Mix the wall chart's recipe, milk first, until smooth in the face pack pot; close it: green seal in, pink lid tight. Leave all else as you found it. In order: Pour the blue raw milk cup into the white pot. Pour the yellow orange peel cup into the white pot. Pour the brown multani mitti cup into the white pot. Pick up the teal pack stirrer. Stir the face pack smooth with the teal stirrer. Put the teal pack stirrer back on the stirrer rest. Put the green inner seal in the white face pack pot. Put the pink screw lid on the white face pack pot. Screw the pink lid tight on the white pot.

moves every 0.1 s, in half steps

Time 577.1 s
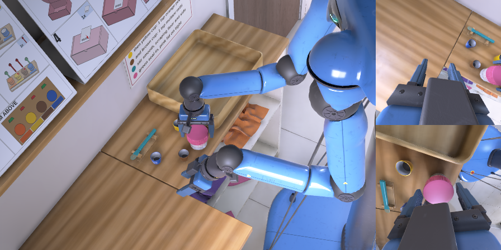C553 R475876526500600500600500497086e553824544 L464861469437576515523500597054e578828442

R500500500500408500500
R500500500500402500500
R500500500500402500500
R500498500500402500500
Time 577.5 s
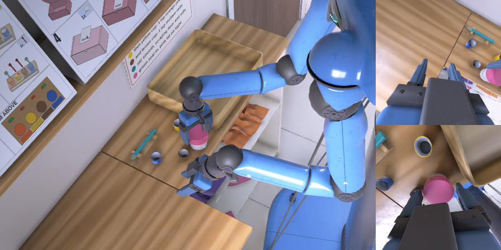C553 R475876526500600500576500565086e553824544 L464861469437576515523500597054e578828442

R500498500500400500500
R500500500500400500500
R500500500500400500500
R500500500500400500500
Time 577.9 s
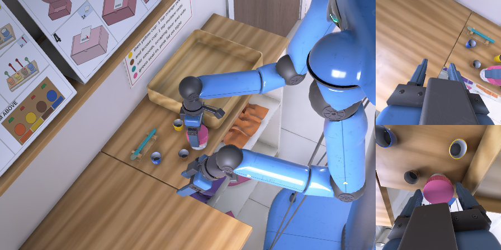C553 R475876526500600499510501600086e553823544 L464861469437576515523500597054e578828442

R500500500500402500500
R500500500500402500500
R500500500500400500500
R502500501500400500500
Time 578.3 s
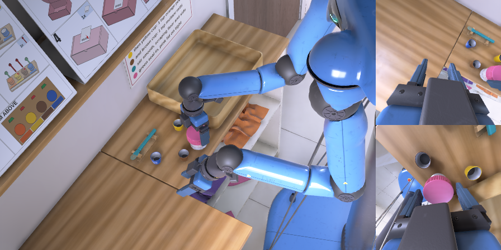C553 R475876526500600500439501579086e553823544 L464861469437576515523500597054e578828442

R502500501500402500500
R500500500500402500500
R500498500500400500500
R500498500500400500500
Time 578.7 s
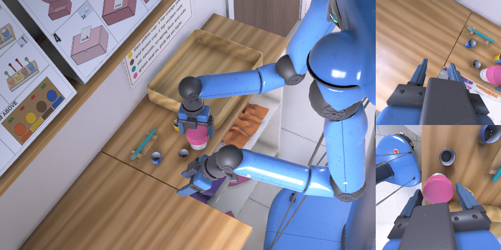C553 R475876526501600500401501515086e553823544 L464861469437576515523500597054e578828442

R500500500500402500500
R500500500499402502500
R500500500499404502500
R502500501500424500500
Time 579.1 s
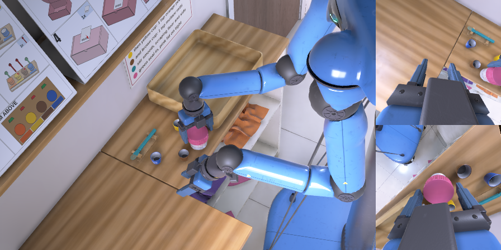C553 R475876526500600500416500446086e553823544 L464861469437576515523500597054e578828442

R500500500500448500500
R500500500500472500500
hold
hold
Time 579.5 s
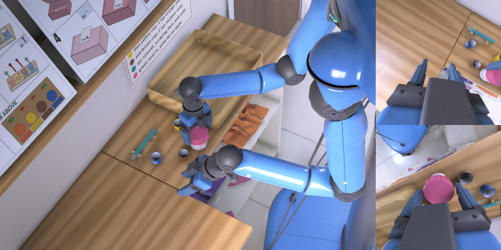C553 R475876526500600500427500432086e553823544 L464861469437576515523500597054e578828442

R501498498500500500460
R501498498500500500460
R500500500500500500460
R500500500500500500460
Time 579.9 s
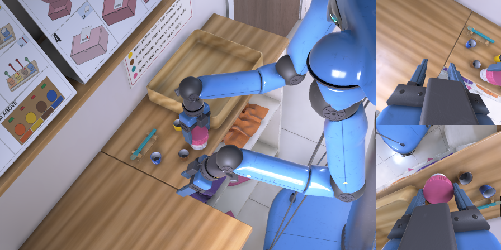C553 R475876526500600500427500432071e553823544 L464861469437576515523500597054e578828442

R500500500500500500460
R500500500500500500490
R500500500500500500490
R500504500500500500490
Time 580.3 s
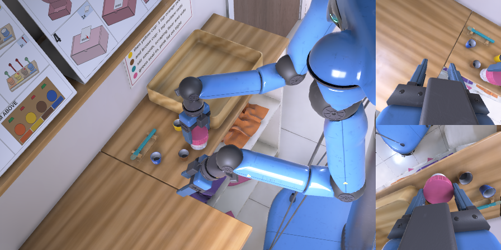C553 R475876526500600500427500432071e553823544 L464861469437576515523500597054e578828442

R500510500500504500500
R500510500500526500500
R500510500500550500500
R500510500500574500500
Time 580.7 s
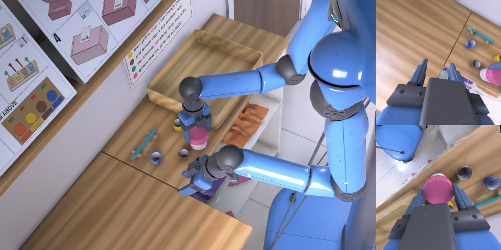C553 R475876526500600500412500453071e553823543 L464861469437576515523500597054e578828442

R500510500500592500500
R500510500500600500500
R500510500500602500500
R500510500500602500500
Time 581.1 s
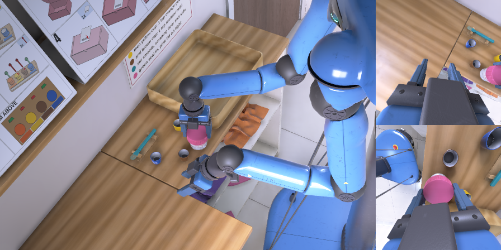C553 R475876526500600500403500525071e553823544 L464861469437576515523500597054e578828442

R500510500500602500500
R502510501500600500500
R502510501500600500500
R502510501501602498500
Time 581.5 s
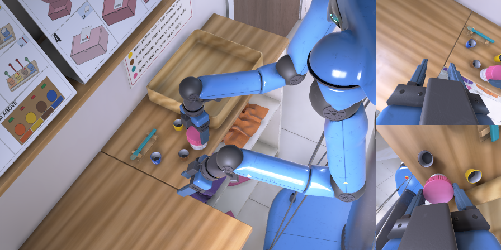C553 R475876526500600500447500585071e553823544 L464861469437576515523500597054e578828442

R502510501501602498500
R502510501500602500500
R502510501500600500500
R500510500501600498500
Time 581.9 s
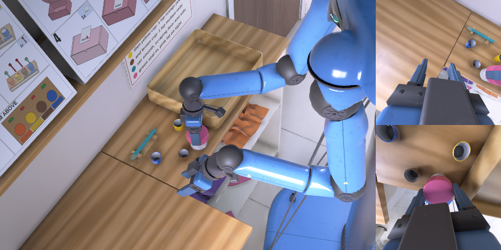C553 R475876526500600500519500598071e553823544 L464861469437576515523500597054e578828442

R500510500501602498500
R502510501500602500500
R502510501500600500500
R500510500501602498500
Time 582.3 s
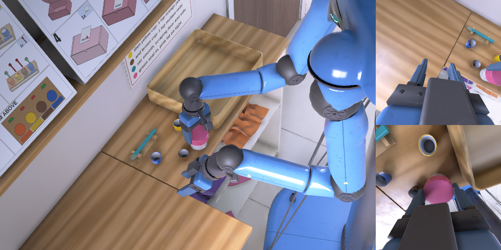C553 R475876526500600500582500558071e553823544 L464861469437576515523500597054e578828442

R500510500500602500500
R500510500500600500500
R500510500500598500500
R500510500500578500500
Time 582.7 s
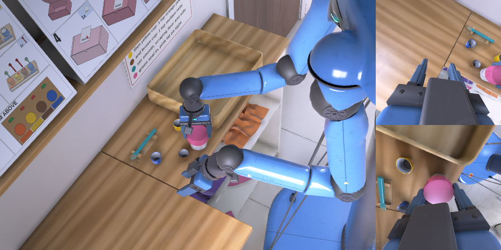C553 R475876526500600500599500489071e553823544 L464861469437576515523500597054e578828442

R500510500500556500500
R502510501500530500500
hold
hold
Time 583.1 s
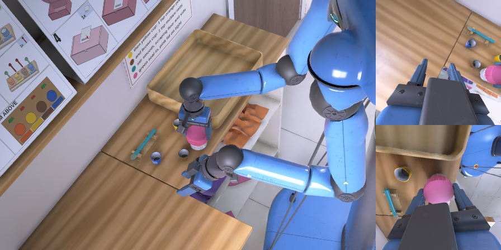C553 R475876526500600500596500472071e553823543 L464861469437576515523500597054e578828442

R500498500500498500500 L498486512502508501524
R499488502500488500500 L498470527504518501500
R494472504500464500500 L500460551507536505500
R492460505500442500500 L501458571510554508500
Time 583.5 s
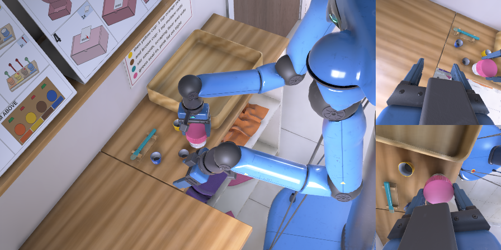C553 R474873526500600500600500491071e553823544 L463855477440574530542497591077e576828442

R487462506500432500500 L503474578513562511500
R485470507500430500500 L504496581513566511500
R479476509500432500500 L506520581514566509500
R477480510500438500500 L506534581514566509500
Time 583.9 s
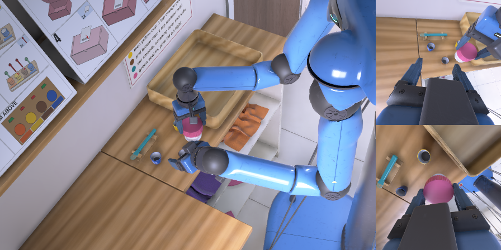C553 R471866528499600500591500541071e549822544 L464855495458565563580495560078e568829444

R477486510501458498500 L507550582514566509500
R482490508500480500500 L511564583514566509500
R490496505500492500500 L513574580514562509500
R497498501500498500500 L512574575512556507500
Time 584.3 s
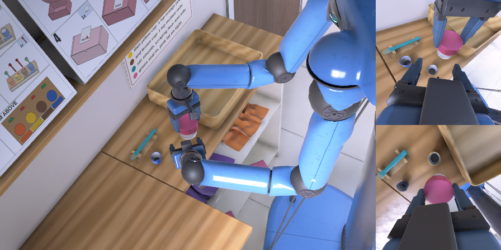C553 R467865530500600500584500555071e545820544 L466868511485557581598497521078e553829447

L509560566509544505500
L507544554505528504500
L505528549501514503500
L504516546
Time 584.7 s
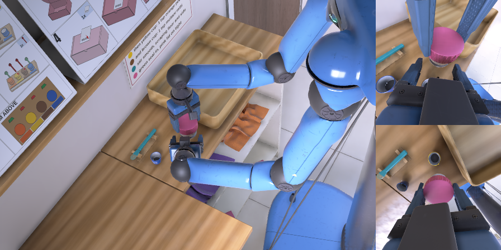C553 R467865530500600500584500555071e545820544 L467878525503553585600500497078e540827452

L503510542500500500500
L502508535
L499506525
L501504515
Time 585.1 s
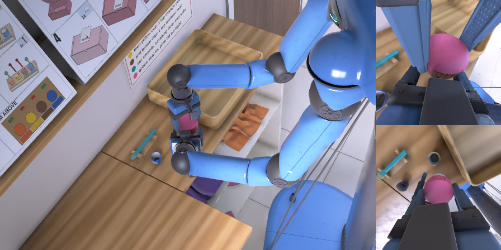C553 R467865530500600500584500555071e545820544 L467880532503553585600500497078e537826455

L502502507
hold
L500498500
hold
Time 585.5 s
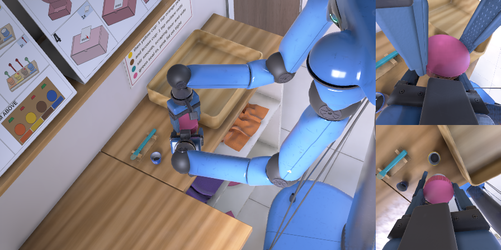C553 R468865530500600500584500555071e545820544 L467880533502553585600500497078e537826455

hold
hold
L500500500500500500460
L500500500500500500460
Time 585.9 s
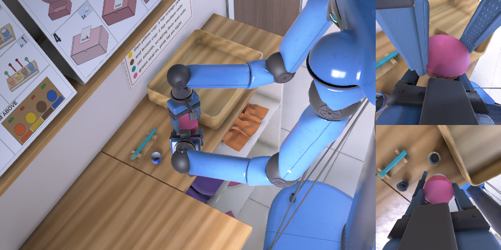C553 R467865530500600500584500555071e545820544 L467880533503553585600500497078e537826455

L500500500500500500460
hold
L501498498500500500460
L498498499500500500460
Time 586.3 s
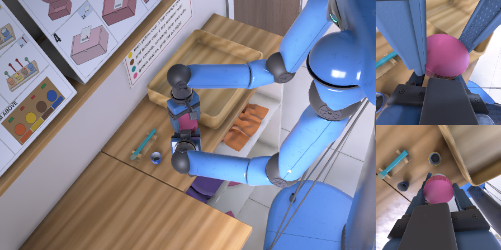C553 R467865530499600500584501554071e545820544 L467880532503553585600500497057e537826455

L500498500500500500490
L498498499500500500490
R502500501501510498500 L498498499500500500490
R502500501501528498500
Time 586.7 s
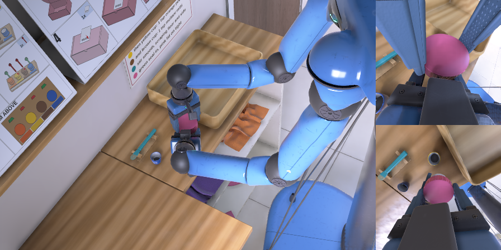C553 R467865530500600500586500550071e545820544 L467880532504553585600500495057e537826455

R502498501500546500500
R503500499498558499500
R503500499498564499500 L500500500500496500490
R503500499498568499500 L499498502500496500490
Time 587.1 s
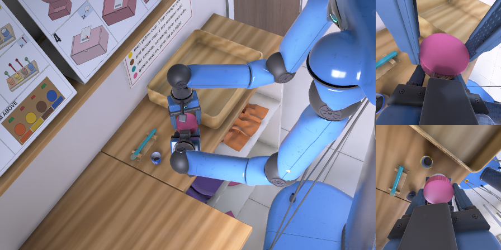C553 R467865530499600500599501513071e545820544 L468880532505553585600500495056e536826455

R503498499500568500500 L497498501500494500490
R500498500500570500500
R501500498499572497500
R503500499499568497500 L499500502500494500490
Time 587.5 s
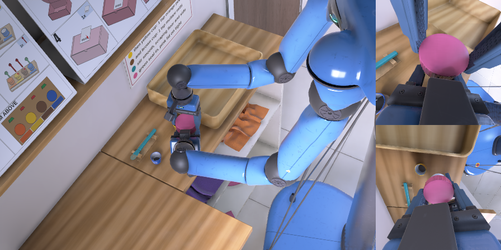C553 R467865530499600501594501465071e545820544 L467880532504553585600500495057e536826455

R502500501498558499500 L499500502500496500490
R501498498498544499500 L497498501502496501490
R501498498498530499500
R501500498498518499500
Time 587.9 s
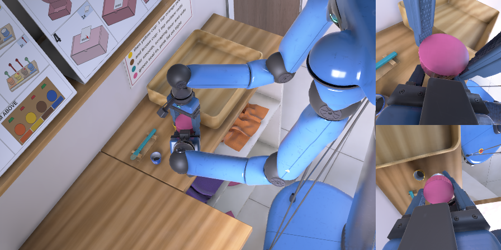C553 R467865530500600500582500443071e545820544 L467880532505553585600500494057e536826455

hold
L498500499500492500500
hold
hold
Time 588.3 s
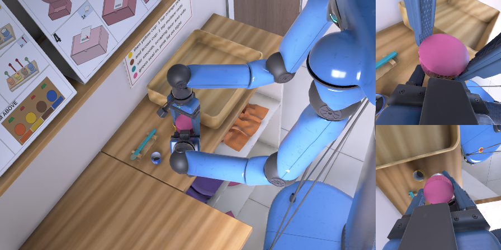C553 R467865530500600500581500442071e545820544 L467880532505553585600500494057e536826455

hold
L497498501500494500521
hold
hold
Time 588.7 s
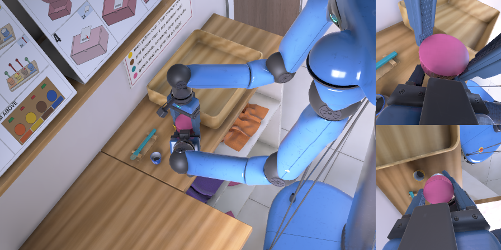C553 R467865530500600500581500441071e545820544 L467880532505553585600500495065e536826455

hold
hold
hold
hold
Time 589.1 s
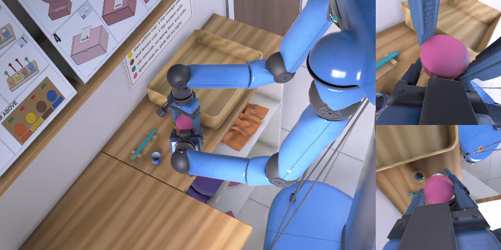C553 R467865530500600500580500440071e545820544 L467880532503553585600500497078e537826455

hold
hold
hold
L502500494
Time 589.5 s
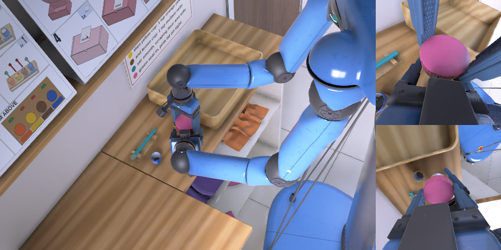C553 R467865530500600500580500440071e545820544 L467880532503553585600500497078e537826455

L501498485
L499492470
L498488454
R508500497500498500500 L499484442497500501500
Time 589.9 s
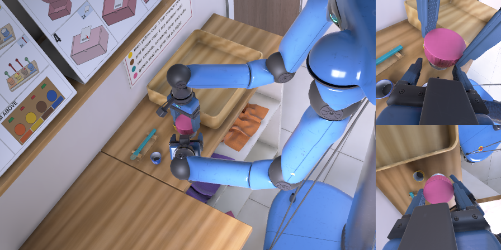C553 R467865530500600500580500440071e545820544 L467878524503553585600500497078e539827453

R518504492500496500500 L499478435
R528516487500486500500 L500472434485500501500
R536534484500474500500 L498470431466500500500
R534544485500474500500 L497472439463500501500
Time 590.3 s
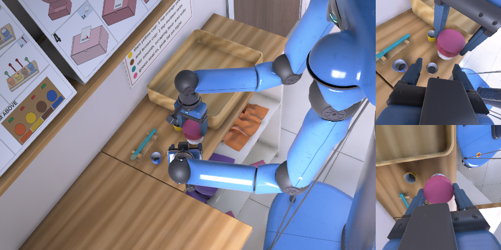C553 R474871527500600500587500451071e550822544 L466872509502566575600500497078e543828449

R520540493500486500500 L499478457478500500500
R507528498500496500500 L500486477
R501516498 L499494491
R500506500
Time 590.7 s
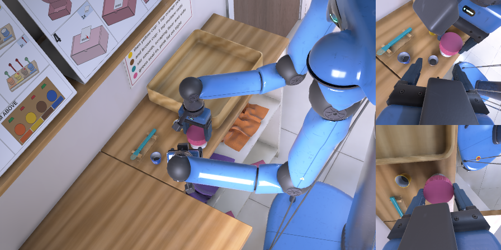C553 R475876526500600500589500455071e553824544 L466870505502570571600500497078e544828449

R500502500
hold
hold
R500500500500500500518
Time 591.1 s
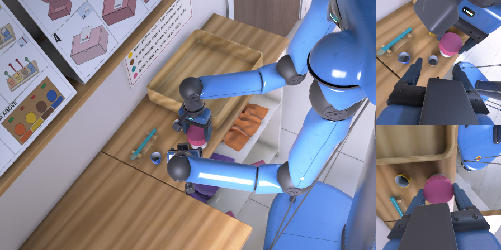C553 R475876526500600500589500455071e553824544 L466870505502570571600500497078e544828449

hold
hold
hold
hold
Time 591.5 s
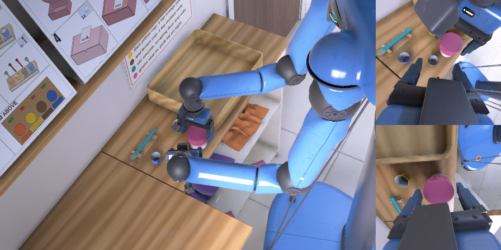C553 R475877526500600500589500455089e553824544 L466870505502570571600500497078e544828449

hold
R500494500 L500500500
R500484500
R500468500
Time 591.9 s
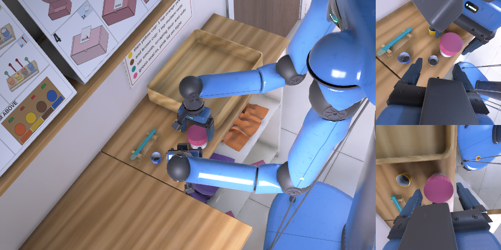C553 R475874526500600500589500455089e553824544 L466870505502570571600500497078e544828449

R500448500499500502500
R512440502496500516500
R531440508494500534500
R547446511491500546500
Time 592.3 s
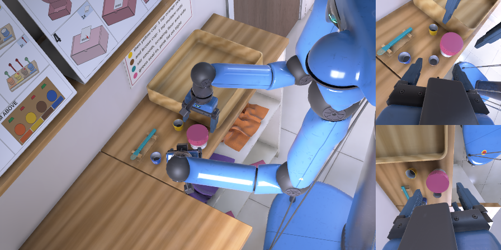C553 R479861527482598496588514454089e561826545 L466870505502570571600500497078e544828449

R553450512490500550500
R550458510489500545500
R536470507492500531500
R520484503495500518500
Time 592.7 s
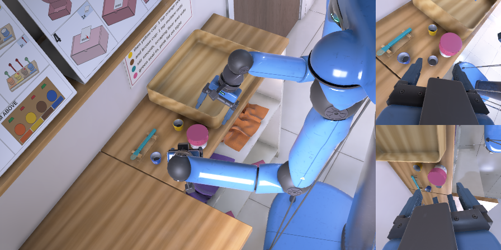C553 R488854529457590490581534453089e586830551 L467870505502570571600500497078e544828449

R506494500
hold
hold
hold
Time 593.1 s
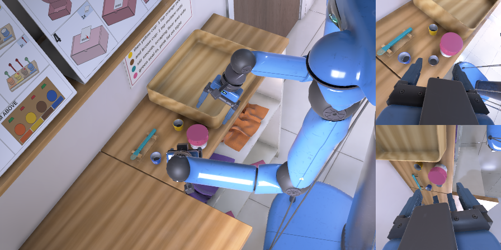C553 R489853529454588489580536453089e589830552 L466870505502570571600500497078e544828449

R502500501
hold
hold
hold
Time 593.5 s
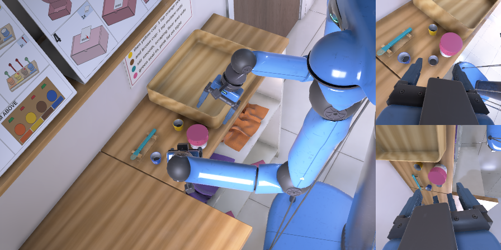C553 R489853529454588489580536453089e589830552 L466870505502570571600500497078e544828449

hold
hold
hold
hold
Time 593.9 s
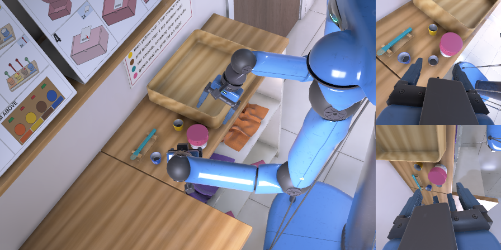C553 R489853529454588489580536453089e589830552 L466870505502570571600500497078e544828449

hold
hold
hold
hold
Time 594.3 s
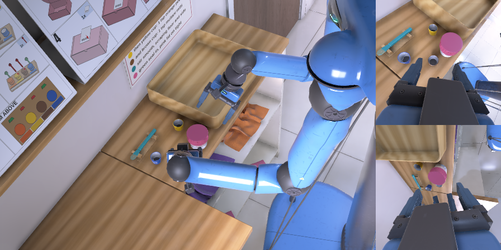C553 R489853529454588489580536453089e589830552 L466870505502570571600500497078e544828449

done
